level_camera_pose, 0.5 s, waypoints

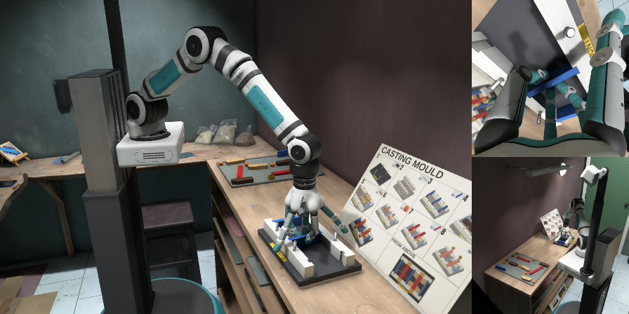R 173 530 842, 3 100 -4, -35 4 93, 20, tips 0 -18 146, 104 -34 137, 11 15 146, -10 14 147, -106 -34 135. Base. Camera 584, -1 33 94, 100 3 0
R543633461503600496465504593020t500500500i500500500m500500500r500500500l500500500 B500500500

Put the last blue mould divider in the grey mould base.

R544623464503600496465504593020t500499500i505498496r499500499l493498494
